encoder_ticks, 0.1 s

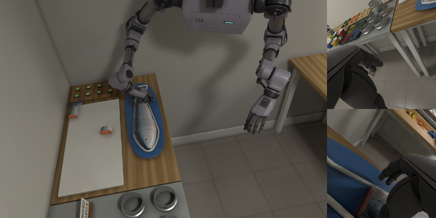R joints -34 42 108 72 -85 -117, 136 -379 47, 1 1 -100, -52 85 0, 78, tips 15 0 125, 25 93 126, 5 93 125, -11 41 66, -27 38 59. L joints -45 5 139 19 -60 -26, 219 235 149, 0 0 -100, -90 44 0, 96, tips 15 12 123, 26 -105 124, 5 -106 125, -16 -106 122, -40 -102 103. Torso joints 710. Base. Camera 1115 200 1027, -67 -31 -68, -35 93 -8
1662,2529,3279,2862,1086,718,78,15,0,125,25,93,126,5,93,125,-11,41,66,-27,38,59,1531,2103,3634,2260,1367,1755,96,15,12,123,26,-105,124,5,-106,125,-16,-106,122,-40,-102,103,710,0,0,2048

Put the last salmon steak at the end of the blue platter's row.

1618,2627,3350,2934,1139,773,76,15,2,125,25,91,126,5,90,126,-11,41,66,-27,38,59,1532,2103,3635,2259,1367,1755,96,15,12,123,26,-105,124,5,-106,125,-16,-106,122,-40,-102,103,710,0,0,2048
